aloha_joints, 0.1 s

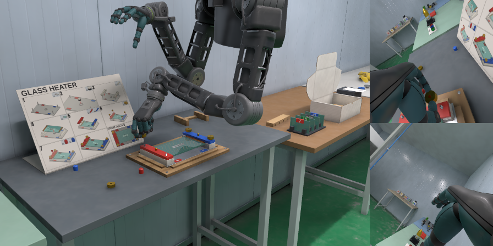R joints 10 6 -27 141 28 -64 -6, 419 41 448, 46 54 -70, 44 55 71, 96, tips 15 -12 123, 21 106 124, 4 106 125, -13 107 122. L joints 8 11 -54 107 -25 -108 92, 384 60 86, 0 0 -100, -70 -72 0, 10, tips 17 -29 107, 18 -63 109, 7 -45 63, -10 -43 56. Torso joints 526. Base. Camera 528 1296 546, -22 -92 -31, -97 23 0
[0.139, 0.187, -0.941, 1.870, -0.436, -1.880, 1.603, 0.11, 0.017, -0.029, 0.107, 0.018, -0.063, 0.109, 0.007, -0.045, 0.063, -0.010, -0.043, 0.056, 0.179, 0.107, -0.476, 2.466, 0.484, -1.123, -0.102, 1.00, 0.015, -0.012, 0.123, 0.021, 0.106, 0.124, 0.004, 0.106, 0.125, -0.013, 0.107, 0.122, 0.526, 0.000, 0.000, 0.000]

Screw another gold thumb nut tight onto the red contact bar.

[0.122, 0.180, -0.951, 1.825, -0.446, -1.835, 1.633, 0.00, 0.017, -0.033, 0.104, 0.019, -0.056, 0.106, 0.007, -0.045, 0.063, -0.010, -0.043, 0.056, 0.179, 0.107, -0.476, 2.466, 0.484, -1.123, -0.102, 1.00, 0.015, -0.012, 0.123, 0.021, 0.106, 0.124, 0.004, 0.106, 0.125, -0.013, 0.107, 0.122, 0.526, 0.000, 0.000, 0.000]
